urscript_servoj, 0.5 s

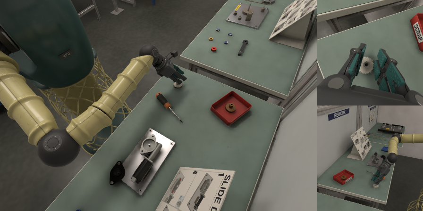R joints 77 5 87 111 47 67 53, 556 360 66, 32 52 -79, 85 -52 1, 30. Torso joints 703. Camera 960 -134 746, -44 36 -83, 71 70 -8
servoj([1.3372, 0.0887, 1.5246, 1.9290, 0.8167, 1.1635, 0.9249])
rq_move(186)
set_torso([0.703])

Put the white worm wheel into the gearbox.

servoj([1.3157, 0.0898, 1.5059, 1.9201, 0.7878, 1.1483, 0.9269])
rq_move(187)
